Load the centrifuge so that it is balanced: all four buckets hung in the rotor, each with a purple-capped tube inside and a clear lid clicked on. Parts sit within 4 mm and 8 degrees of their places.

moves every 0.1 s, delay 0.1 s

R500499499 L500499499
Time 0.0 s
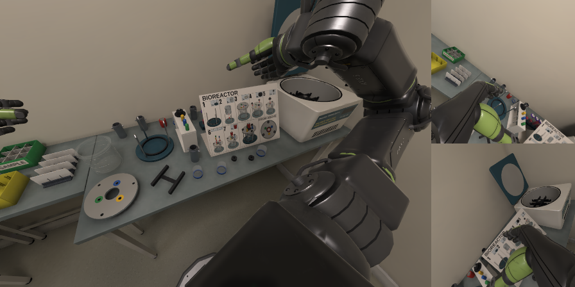C545 R520528355429549551564514576096t515488623i521606624m504606625r487607622l472604602e601540321 L413532307560536571580477444096t515512623i521394624m504394625r487393622l472396602e379564211 E460545

R500496499 L500496499
R500489499e500490500 L500490498e500491500
R500481498e500482500 L500481498e500482499
R500475498e500476499 L500475499e500476500
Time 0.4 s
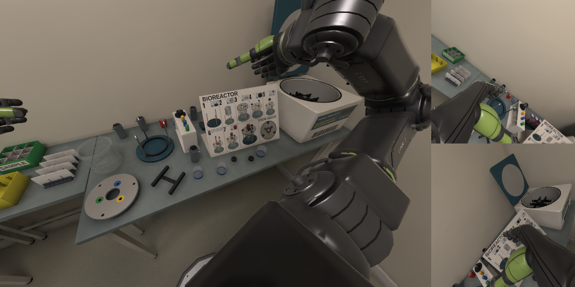C545 R520527355429549550564515576096t515488623i521606624m504606625r487607622l472604602e601541321 L413532307560536571580477444096t515512623i521394624m504394625r487393622l472396602e379565212 E460545

R500474498e501475498 L499475499e500477501
R500475499e501476499 L500476498e500478501
R500478499e500479501 L500478498e500479499
R500485498e498487504 L500484499e500483497
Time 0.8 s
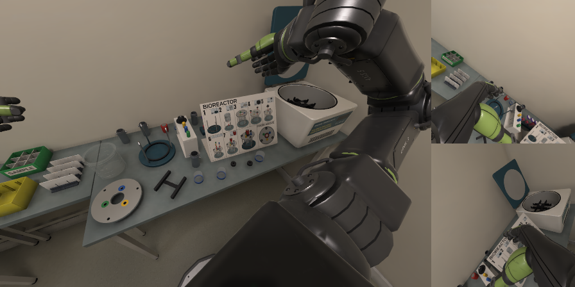C545 R520526355429549550564514576096t515488623i521606624m504606625r487607622l472604602e601539320 L413531307560536571580477444096t515512623i521394624m504394625r487393622l472396602e379565212 E460545

R500493498
hold
hold
hold
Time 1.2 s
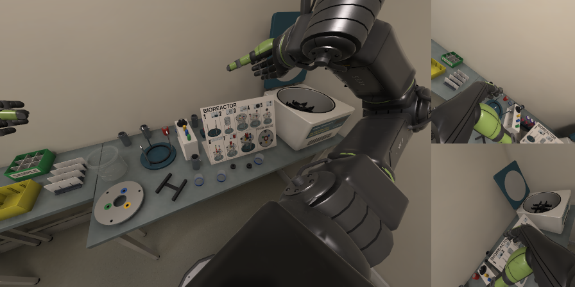C545 R520528355429549550564515576096t515488623i521606624m504606625r487607622l472604602e601541321 L413533307560536571580477444096t515512623i521394624m504394625r487393622l472396602e380565211 E460545

hold
B500500499
B503497493
B509492482
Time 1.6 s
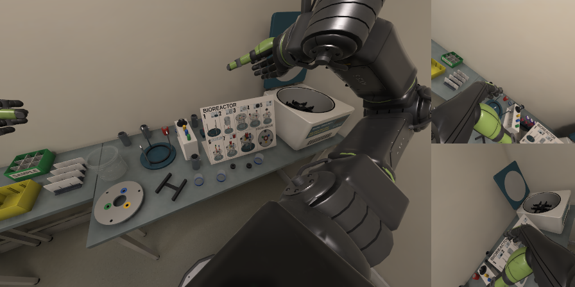C545 R520528355429549550564514576096t515488623i521606624m504606625r487607622l472604602e601540321 L413532307560536571580477444096t515512623i521394624m504394625r487393622l472396602e379564211 E460545

B515487468
B520482456
B525477445
B529472437
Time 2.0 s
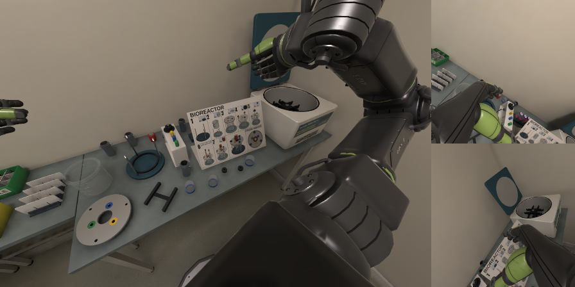C544 R520527355429549551564514576096t515488623i521606624m504606625r487607622l472604602e601540322 L413532307560536571580477444096t515512623i521394624m504394625r487393622l472396602e380564213 E460545

B531470430
B532468426
R502499499 B533467424
B532468426
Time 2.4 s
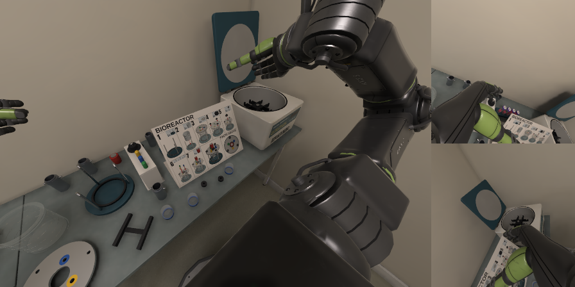C545 R520528355429549550564514576096t515488623i521606624m504606625r487607622l472604602e601540321 L413532307560536571580477444096t515512623i521394624m504394625r487393622l472396602e380564211 E460545

B531470429
B529472434
B525475442
B521480453
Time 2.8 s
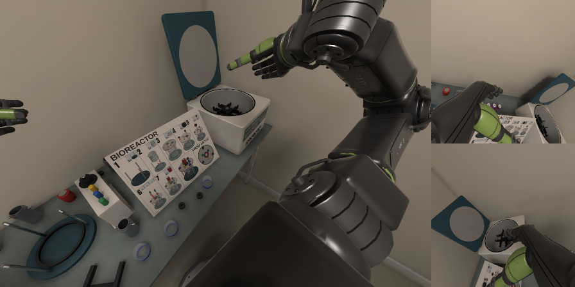C545 R520528355429549550564515576096t515488623i521606624m504606625r487607622l472604602e601540321 L413532307560536571580477444096t515512623i521394624m504394625r487393622l472396602e380564211 E460545

B516485465
B511491477
B504496490
hold
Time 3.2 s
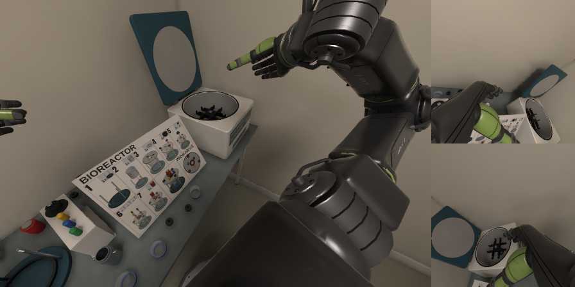C545 R520528354429549550563515576096t515488623i521606624m504606625r487607622l472604602e600540320 L413532306560536571580477444096t515512623i521394624m504394625r487393622l472396602e379564208 E460545

hold
hold
hold
hold
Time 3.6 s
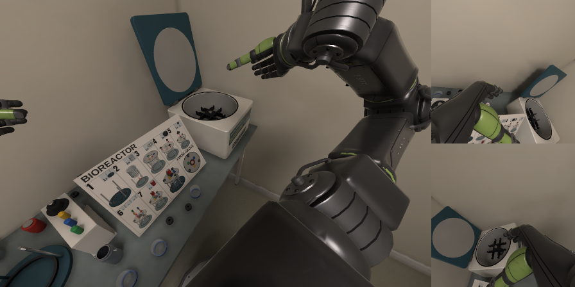C544 R520527355429549551564514576096t515488623i521606624m504606625r487607622l472604602e601540322 L413532307560536571580477444096t515512623i521394624m504394625r487393622l472396602e379564212 E460545

hold
hold
hold
hold
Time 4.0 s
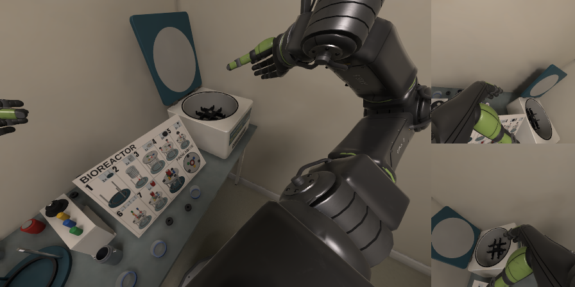C545 R520528355429549550564515576096t515488623i521606624m504606625r487607622l472604602e601540321 L413532307560536571580477444096t515512623i521394624m504394625r487393622l472396602e379564211 E460545

Li499500500m500505500r500501500
Li497500500m500529496r500518501l500505503
Li496500500m501553477r501547490l503533506
R500499499 Li495500500m502552460r502563461l507560489
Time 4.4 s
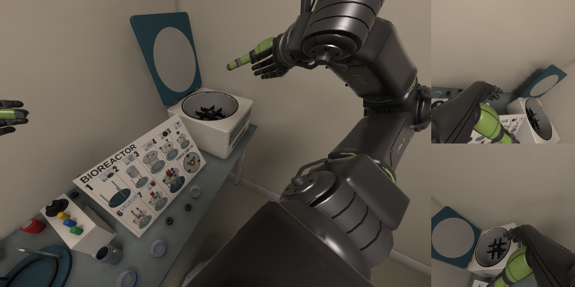C545 R520528355429549550564514576096t515488623i521606624m504606625r487607622l472604602e601540321 L413532307560536571580477444093t515512623i519394624m504413624r488405623l472399604e379564211 E460545

Lm502531455r502544450l507557460
Lm501511471r501518457l502530455
Ll500504471
L500499499r501500493l500499489
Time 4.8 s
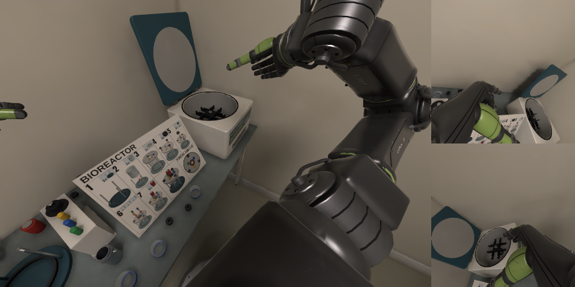C545 R520528355429549550564514576096t515488623i521606624m504606625r487607622l472604602e601540321 L413532307560536571580477444072t515512623i515395624m506456576r489460570l478462567e379564211 E460545

Ll501500496
Lr500500499l501501497
hold
L498503499499501501500t500492502i500514502l500500499
L490515504497503503500t500488502i500517502
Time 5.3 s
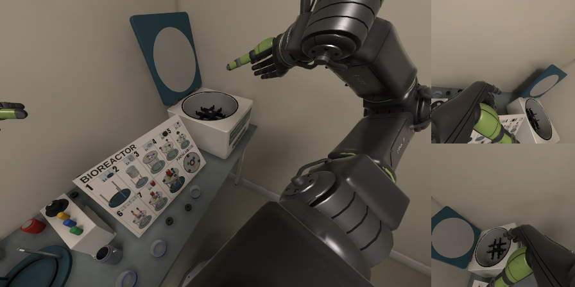C545 R520528355429549550564515576096t515488623i521606624m504606625r487607622l472604602e601540321 L413532307560536571580477444071t515512623i515395624m506457575r490460566l479461560e379564211 E460545

L481528509495505505500t500489501i500515501
L475539512494507508500t500489500i500511500
L472545514494508511500t500491500i500511500
L470546516495509512500t500490500i500504500
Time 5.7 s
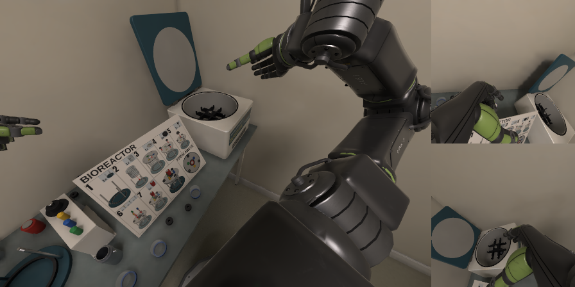C545 R520528355429549550564515576096t515488623i521606624m504606625r487607622l472604602e601540321 L406544310562545564577479440049t515499625i515413626m506457575r490460566l478461560e380568210 E460545

L470545516495508513500t500490500i500504500
L470545516496508513500t500495500i501508499m500500499
L471546516496508513500t500502500i500501500m501500500
L472547516496508514500t500498500i500499500
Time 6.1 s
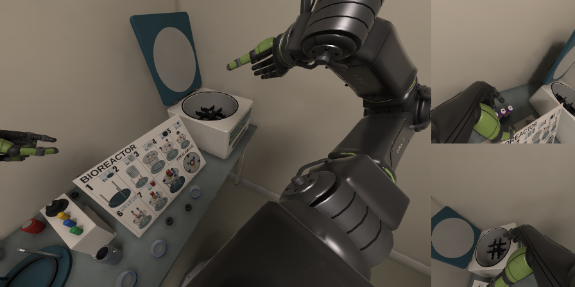C545 R520528355429549550564514576096t515488623i521606624m504606625r487607622l472604602e601540321 L391568318560563550571488430033t515488625i516424625m506457574r490460566l478461560e382574210 E460545

L474548514497508514500t500488498i500510498m500500499r500500499
L476551512497508513500t500501500i500499500m499500500r501500500
L479552510496508513500t499500500i500497500e505508510
L483553508495508512500t500503500m500500501r500500501
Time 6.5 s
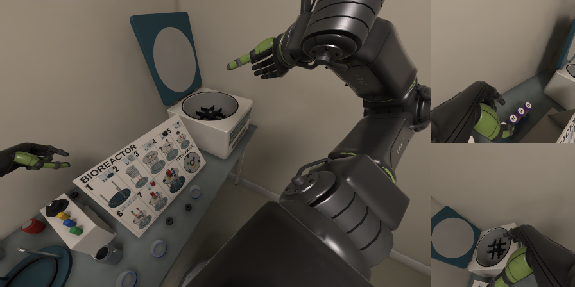C545 R520528355429549550564514576096t515488623i521606624m504606625r487607622l472604602e601540321 L380590324552576538562497422028t515485624i515425625m506457574r490460566l478461559e384579215 E460545

L485550506496508511500
L489541504497507509500
L492529502497505507500
L497514500
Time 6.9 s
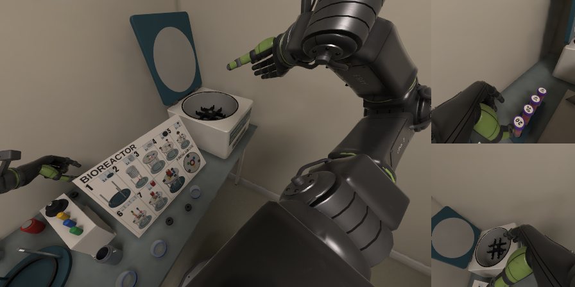C545 R520528355429549550564515576096t515488623i521606624m504606625r487607622l472604602e601540321 L374611326544585527553500415031t515485624i515421625m506457575r490460566l478461559e387582220 E460545

L499503499
hold
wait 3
L501498499
L501497498
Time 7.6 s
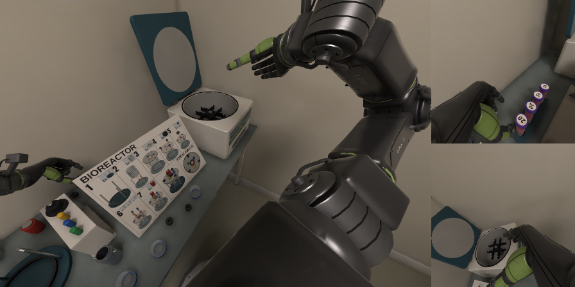C545 R520528355429549550564515576096t515488623i521606624m504606625r487607622l472604602e601540321 L373613326543587526552500415031t515485624i515421625m506457575r490460566l478461559e387583221 E460545

hold
hold
hold
L507512499
L514524500
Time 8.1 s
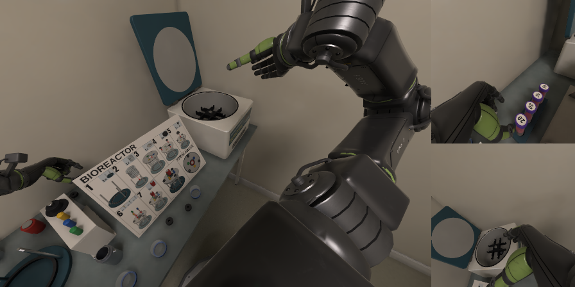C545 R520528355429549550564514576096t515488623i521606624m504606625r487607622l472604602e601540321 L373613326543587526552500415031t515485624i515421625m506457575r490460566l478461559e387583221 E460545

L517529504
L516525507t500497500i500504500
L513520506t501487499i501512499m500500499r500500499l501500499
L509513504t500497500i500503500m500499500l501500500
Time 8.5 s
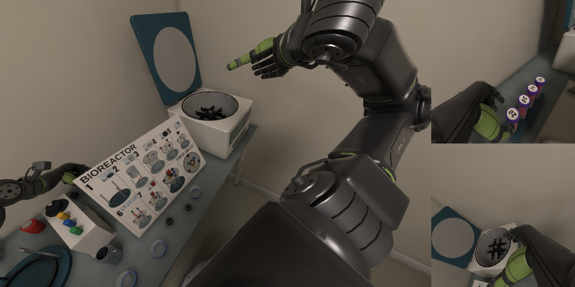C545 R520528355429549550564514576096t515488623i521606624m504606625r487607622l472604602e601540321 L380624328543587526552500415031t515485624i515422625m506457575r490460566l478461559e390588221 E460545

L505506501t501482497i502517497m500500498r500500498l500499499
Lt499505501i499496501m500500501r500500501l500500501
Lr500500501
Lt499509501i498491501m500500501
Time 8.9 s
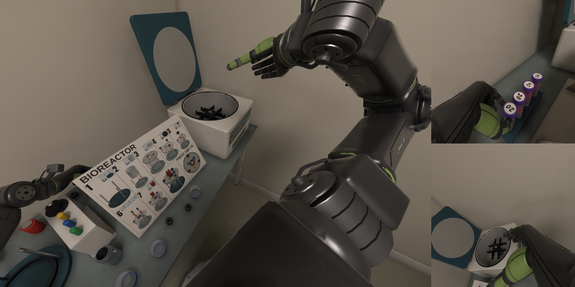C545 R520528355429549550564515576096t515488623i521606624m504606625r487607622l472604602e601540321 L382628329543587526552500415014t516474623i516433624m506456573r490460565l479461559e392590222 E460545

Lt500504500i499496500
Lt500501500i500499500
hold
hold
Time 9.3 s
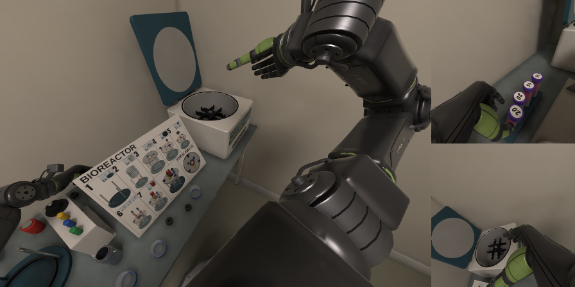C545 R520528355429549550564514576096t515488623i521606624m504606625r487607622l472604602e601540321 L382628329543587526552500415027t515483625i515424626m506457575r490460566l479461560e392590222 E460545

hold
hold
hold
L500484499t500503500i500497500
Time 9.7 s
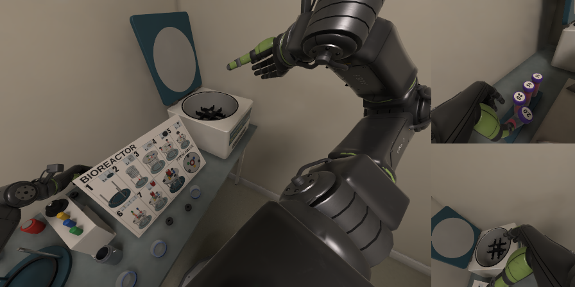C545 R520528355429549550564515576096t515488623i521606624m504606625r487607622l472604602e601540321 L382628329543587526552500415027t515482625i515424626m506457574r490460566l479461560e392590222 E460545

L499470498
L493470495e491485498
L487479491
L482486488
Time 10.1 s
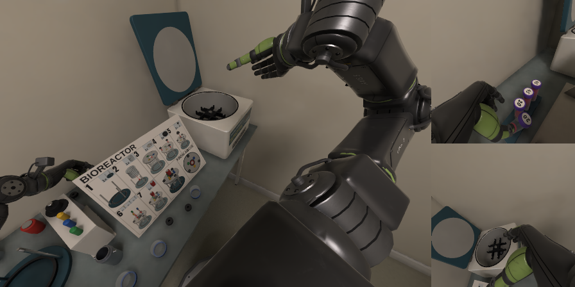C545 R520528355429549550564515576096t515488623i521606624m504606625r487607622l472604602e601540321 L382620329543587526552500415031t515485625i515422626m506457574r490460566l479461560e389586221 E460545

L480489487
L487494491
hold
hold
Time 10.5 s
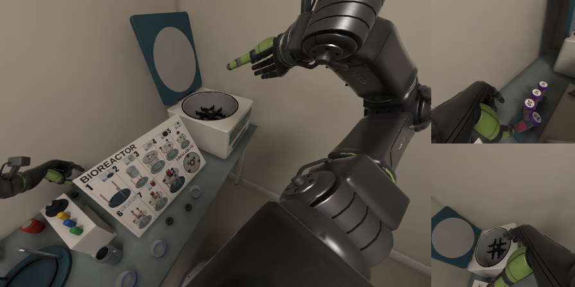C545 R520527355429549550564514576096t515488623i521606624m504606625r487607622l472604602e601540321 L375615325543587526552500415031t515485625i515421626m506457574r490460566l479461560e387584219 E460545

L500499499
B500500499
B503501491
B508503475
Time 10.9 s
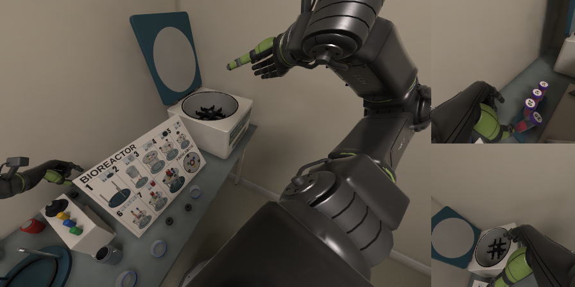C545 R520528355429549550564515576096t515488623i521606624m504606625r487607622l472604602e601540321 L374614325543587526552500415031t515485625i515421626m506457574r490460566l479461560e387584219 E460545

B514505458
B518506445
B521506437
B522506434
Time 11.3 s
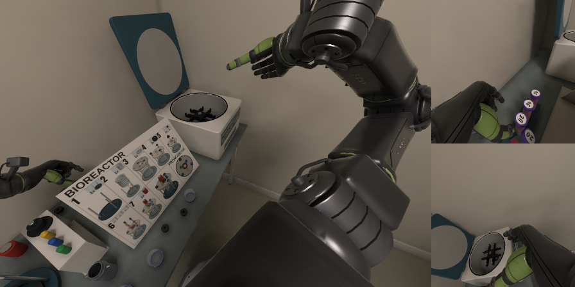C545 R520527355429549550564514576096t515488623i521606624m504606625r487607622l472604602e601540321 L374614325543587526552500415031t515485625i515421626m506457574r490460566l479461560e387584220 E460545

B522506435
B519506443
B515505455
L501498497 B509503471
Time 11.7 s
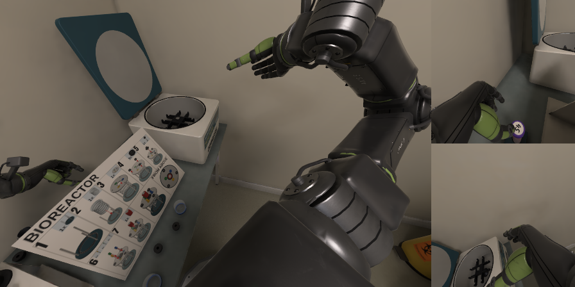C545 R520528355429549550564515576096t515488623i521606624m504606625r487607622l472604602e601540321 L374615325543587526552500414031t515485625i515421626m506457574r490460566l479461560e388584219 E460545

B504501488
hold
hold
hold
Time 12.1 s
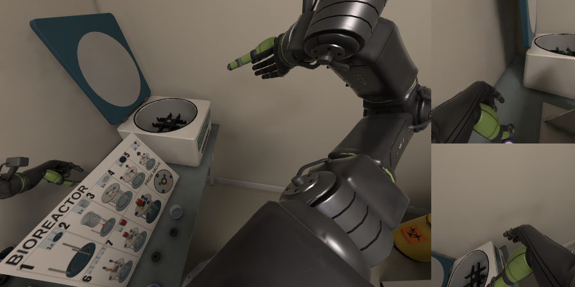C545 R520527355429549550564514576096t515488623i521606624m504606625r487607622l472604602e601540321 L374614324543587526552500415031t515485625i515421626m506457574r490460566l479461560e388584218 E460545

hold
hold
hold
hold
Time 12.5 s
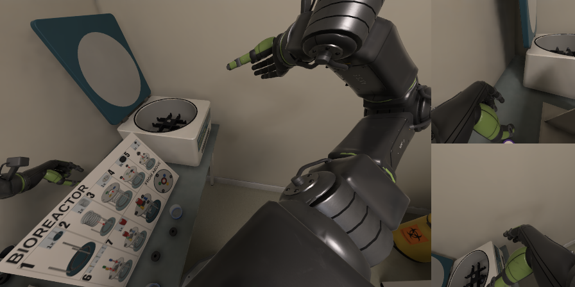C545 R520527355429549550564514576096t515488623i521606624m504606625r487607622l472604602e601540321 L374615325543587526552500415031t515485625i515421626m506457574r490460566l479461560e387584219 E460545

hold
E507500
E527500
E558499
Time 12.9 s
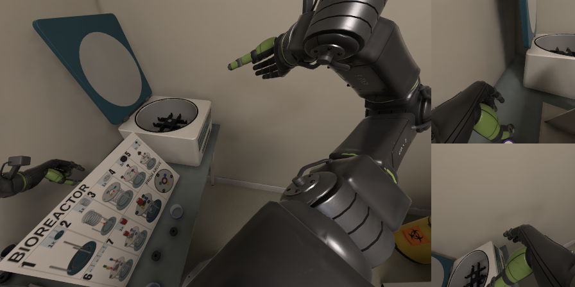C545 R520527355429549551564514575096t515488623i521606624m504606625r487607622l472604602e601540320 L375614325543587526552500414031t515485625i515421626m506457574r490460566l479461560e387584219 E460545

E591498
E620498
E640498
E649498
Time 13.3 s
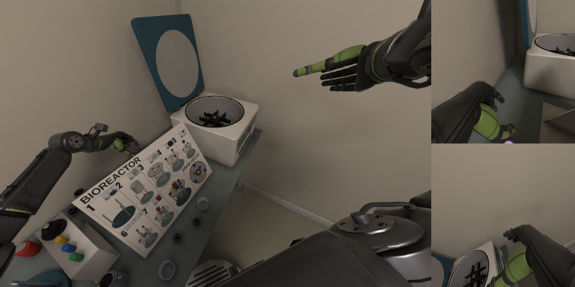C544 R567528338455549574588515544096t515488623i521606624m504606625r487607622l472604602e628540274 L421615367550587507514500401031t515485625i515421626m506457574r490460566l479461560e391584265 E483544

E646498
E632498
E608498
E574499
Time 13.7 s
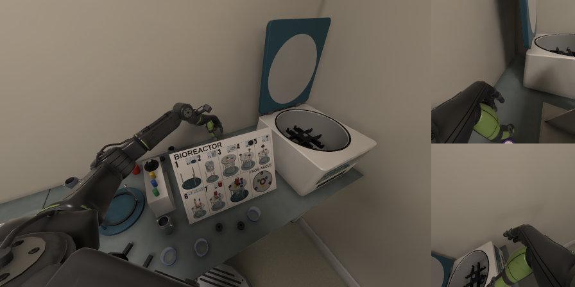C544 R616528281506549587598514485096t515488623i521606624m504606625r487607622l472604602e630540194 L514615389545587477454500411031t515485625i515421626m506457574r490460566l479461560e431584323 E519544

hold
hold
hold
hold
